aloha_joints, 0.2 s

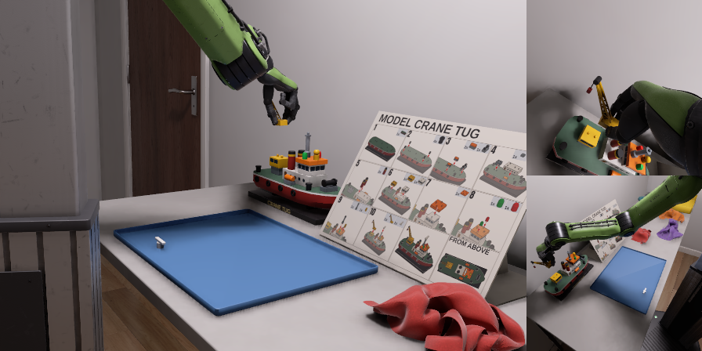R joints 20 37 81 -84 60, 516 -522 215, -2 -6 -100, 37 -93 4, 16, tips 15 32 124, 23 64 125, 6 63 125, -10 43 56. Torso joints 871. Base. Camera -951 -241 397, 96 -16 -22, -16 -99 2
[0.342, 0.647, 1.410, -1.472, 1.040, 0.17, 0.015, 0.032, 0.124, 0.023, 0.064, 0.125, 0.006, 0.063, 0.125, -0.010, 0.043, 0.056, 0.871, 0.000, 0.000, 0.000]

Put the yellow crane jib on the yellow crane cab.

[0.339, 0.649, 1.416, -1.474, 1.043, 0.02, 0.018, 0.059, 0.113, 0.022, 0.052, 0.121, 0.006, 0.050, 0.119, -0.010, 0.043, 0.056, 0.871, 0.000, 0.000, 0.001]
